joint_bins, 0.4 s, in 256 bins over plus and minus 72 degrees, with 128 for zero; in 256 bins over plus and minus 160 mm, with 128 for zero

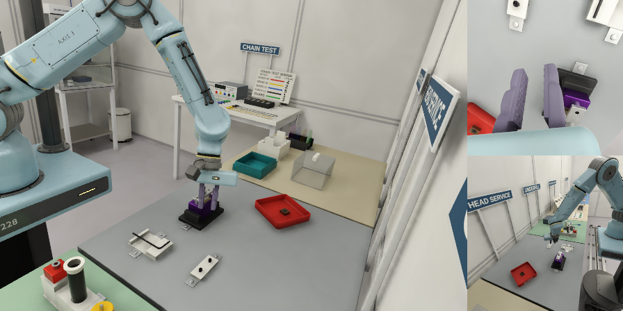R joints -50 45 -19 107 -22 38 -81, 492 240 114, 16 -30 -94, -89 -46 -1, 20. Torso joints 576. Camera 824 -240 498, -44 81 -39, 85 51 10

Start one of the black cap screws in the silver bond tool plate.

144 136 127 116 165 140 155 70 128
